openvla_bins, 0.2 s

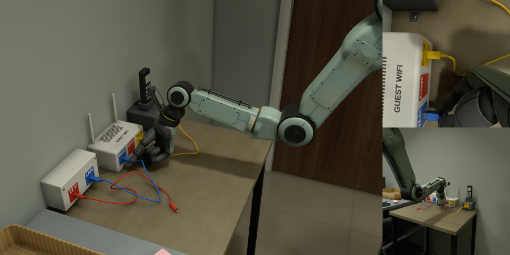R -176 100 1313, -77 64 -8, 34 51 79, 0, tips 17 48 149, 22 66 151, 8 53 77, -13 50 69. Base. Camera 1608, 0 -85 -53

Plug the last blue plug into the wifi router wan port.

125 126 128 128 128 128 0 128 128 128 128 128 128 128 128 128 128 129 127 128 128 128
